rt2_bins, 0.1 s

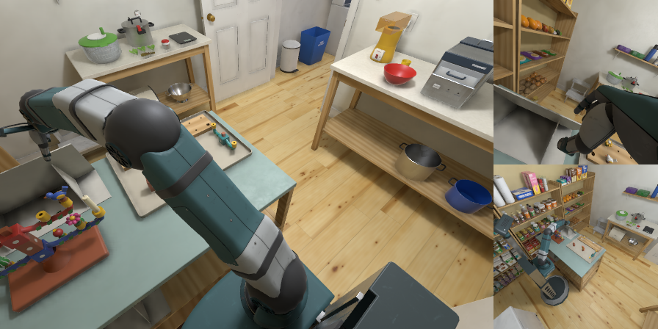R 738 266 307, 10 35 -93, 99 -7 8, 36, tips 15 11 124, 15 82 125, 6 43 74. Base. Head -40 49. Camera 0 123 776, 50 -43 -75, -64 -76 0

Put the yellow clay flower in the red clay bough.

0 138 112 127 130 127 122 158 128 128 128 128 128 128 128 128 128 128 128 128 128 128
